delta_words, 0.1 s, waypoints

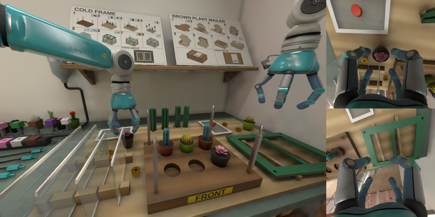R 329 72 297, 0 100 1, 64 0 -77, 61, tips 0 -37 123, 37 0 124, 0 37 123, -37 0 123. L -134 178 354, -1 100 0, 47 0 88, 61, tips 0 38 123, 37 0 123, 0 -37 123, -37 0 123. Base. Camera 1110, 0 29 96, 100 0 0

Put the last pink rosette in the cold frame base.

R right 11 up 1 away 3 tipaway 0 close 1t500501500i501500500m500500500r501500500 L right 0 cw 1 close 1t500501500i500500500m500500500r500500500 B500500500
